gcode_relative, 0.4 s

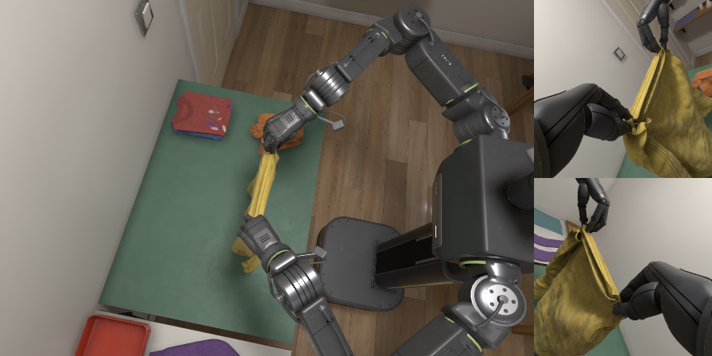R 570 -54 423, 22 22 -95, 67 67 31, 1, tips 10 32 105, 14 45 106, 4 45 107, -11 38 103, -23 40 92. L 572 150 423, 22 -22 -95, -67 68 -31, 0, tips 11 -37 104, 20 -47 106, 3 -50 105, -10 -39 101, -24 -42 91. Base. Camera 566 309 1155, 1 -36 -93, -98 -19 7

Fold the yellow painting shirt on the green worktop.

T1 G91 G1 X0.6 Y-0.6 Z28.8 A0.0 B0.0 C0.0 S0.0
T2 G91 G1 X0.5 Y-0.3 Z28.8
